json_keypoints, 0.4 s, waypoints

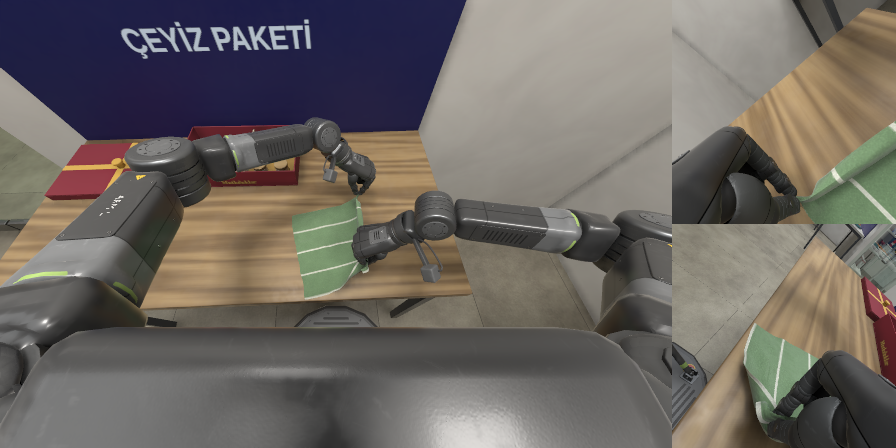R 262 -77 70, 0 0 -100, -2 100 0, 0, tips 15 39 126, 17 52 126, 6 45 62, -10 43 56, -22 42 51. L 485 -71 72, 0 0 -100, -2 100 0, 0, tips 15 -39 126, 17 -51 126, 7 -45 62, -10 -43 56, -22 -42 51. Base. Head 0 60. Camera 64 -1 617, 49 0 -87, 0 -100 0
{"right": {"points": [262.7, -77.0, 190.3, 262.6, -86.6, 70.3, 262.2, -66.6, 70.3], "thumb": [15.0, 38.8, 125.7], "index": [17.1, 51.5, 125.7], "middle": [6.3, 45.1, 62.5], "ring": [-10.1, 43.1, 55.9], "little": [-21.7, 41.6, 51.2]}, "left": {"points": [484.2, -71.6, 191.7, 484.5, -61.2, 71.7, 485.0, -81.2, 71.7], "thumb": [14.6, -39.0, 125.5], "index": [17.2, -51.0, 125.6], "middle": [6.7, -44.9, 62.4], "ring": [-9.8, -42.9, 55.8], "little": [-21.9, -41.6, 51.1]}, "base": [0.0, 0.0, 0.000], "head": [0.000, 1.046]}

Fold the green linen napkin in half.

{"right": {"points": [260.2, -72.3, 196.7, 260.5, -81.7, 76.6, 259.9, -61.7, 76.7], "thumb": [16.8, 64.5, 115.8], "index": [20.6, 28.9, 115.4], "middle": [6.3, 44.3, 63.1], "ring": [-10.2, 43.4, 55.7], "little": [-21.2, 41.6, 51.2]}, "left": {"points": [481.5, -61.8, 198.7, 481.5, -51.2, 78.8, 482.2, -71.2, 78.7], "thumb": [17.4, -63.2, 115.7], "index": [20.9, -29.6, 116.2], "middle": [6.7, -44.9, 62.3], "ring": [-9.9, -43.2, 55.6], "little": [-21.2, -40.8, 51.3]}}
